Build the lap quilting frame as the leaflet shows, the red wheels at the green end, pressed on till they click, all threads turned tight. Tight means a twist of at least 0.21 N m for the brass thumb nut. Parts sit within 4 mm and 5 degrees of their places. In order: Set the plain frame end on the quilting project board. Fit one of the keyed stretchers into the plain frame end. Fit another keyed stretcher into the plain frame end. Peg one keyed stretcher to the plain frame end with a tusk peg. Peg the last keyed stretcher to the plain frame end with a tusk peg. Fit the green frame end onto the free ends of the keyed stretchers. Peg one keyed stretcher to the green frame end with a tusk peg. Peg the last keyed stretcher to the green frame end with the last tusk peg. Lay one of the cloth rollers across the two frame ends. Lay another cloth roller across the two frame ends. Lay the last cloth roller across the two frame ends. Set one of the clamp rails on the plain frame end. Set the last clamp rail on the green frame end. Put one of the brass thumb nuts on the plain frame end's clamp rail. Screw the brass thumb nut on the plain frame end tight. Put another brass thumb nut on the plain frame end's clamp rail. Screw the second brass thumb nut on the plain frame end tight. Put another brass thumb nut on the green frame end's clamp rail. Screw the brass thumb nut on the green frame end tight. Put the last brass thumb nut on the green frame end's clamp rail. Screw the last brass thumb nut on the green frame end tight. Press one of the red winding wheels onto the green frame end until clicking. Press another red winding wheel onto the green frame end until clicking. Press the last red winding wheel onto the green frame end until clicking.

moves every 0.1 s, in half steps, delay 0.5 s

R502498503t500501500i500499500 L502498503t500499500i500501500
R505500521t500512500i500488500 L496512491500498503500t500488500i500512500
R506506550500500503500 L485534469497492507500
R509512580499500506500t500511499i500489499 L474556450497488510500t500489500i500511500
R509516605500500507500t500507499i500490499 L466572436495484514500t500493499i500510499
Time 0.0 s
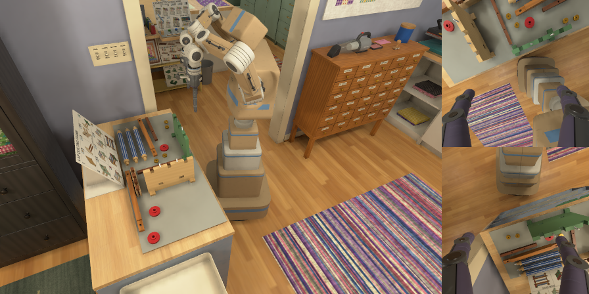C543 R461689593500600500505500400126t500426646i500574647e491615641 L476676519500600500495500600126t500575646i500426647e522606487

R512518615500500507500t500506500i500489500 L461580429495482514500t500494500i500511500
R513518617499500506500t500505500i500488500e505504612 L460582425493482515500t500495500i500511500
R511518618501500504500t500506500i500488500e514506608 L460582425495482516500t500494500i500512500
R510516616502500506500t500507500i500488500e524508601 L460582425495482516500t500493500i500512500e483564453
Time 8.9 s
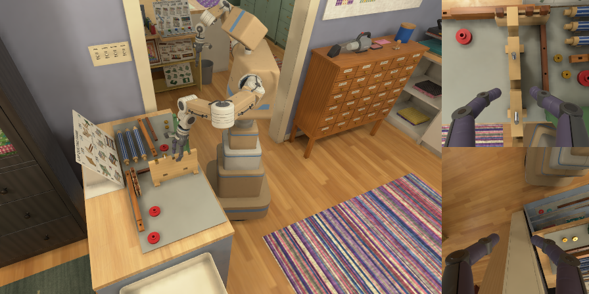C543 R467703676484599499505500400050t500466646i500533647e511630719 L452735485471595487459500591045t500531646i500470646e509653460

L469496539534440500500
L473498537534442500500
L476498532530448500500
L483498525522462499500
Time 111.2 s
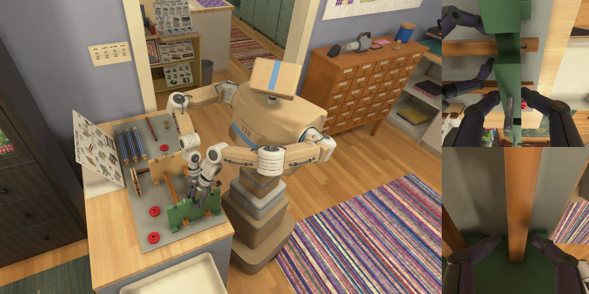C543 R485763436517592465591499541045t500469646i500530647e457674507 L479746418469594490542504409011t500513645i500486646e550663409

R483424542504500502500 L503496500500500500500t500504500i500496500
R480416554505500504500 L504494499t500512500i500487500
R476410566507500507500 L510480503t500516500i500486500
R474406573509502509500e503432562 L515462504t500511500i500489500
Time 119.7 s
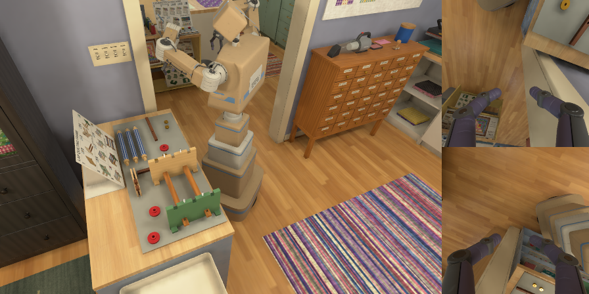C543 R499697714485599507567516428045t500469646i500530647e558626731 L424707649479595525430504429044t500531646i500470647e435641580

L485524390499454486500t500494499i500509498e473472418
L485526380498450484500t500499500i500501500e479466414
L484526379497450482500e487464411
L483524381498450484500e489476414
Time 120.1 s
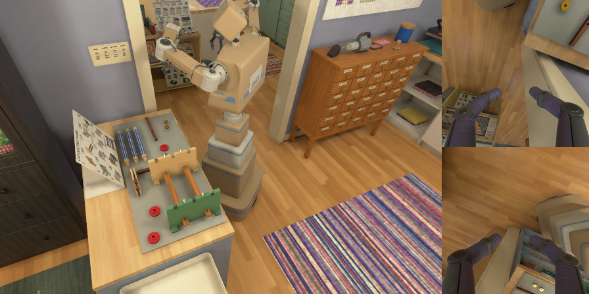C543 R499697714485599507567516428045t500469646i500530647e558626730 L423708645479595524434505425041t500529646i500472647e432640575

L484524383498452484500e486502416
L485526380497450485500e485516412
L483526381496450488500e496510419
L483526381495450489500e501508420
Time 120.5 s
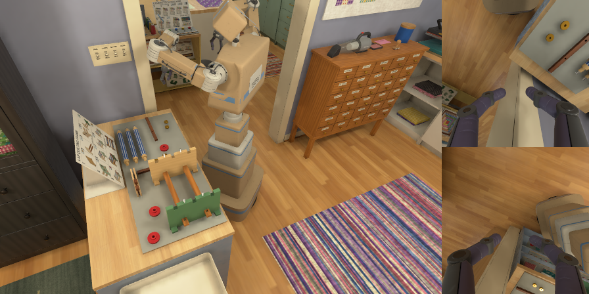C543 R499697714485599507567516428045t500469646i500530647e558626731 L420714623482597518463510408031t500525646i500478646e428633556

L484524383493450490500e503514419
L483526381493450490500e505524422
R502498499 L483526381494448492500e511526420
L483526384494450492500
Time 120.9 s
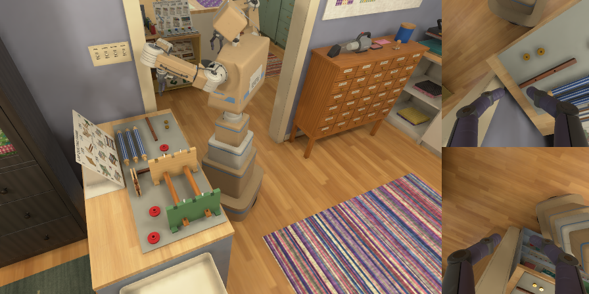C543 R499697714485599507567516428045t500469646i500530647e558627731 L417720598487599511499511401034t500526646i500475647e426634537

L484524386494450495500
L484524383492450496500
L483526381490450497500
L484526386489450498500
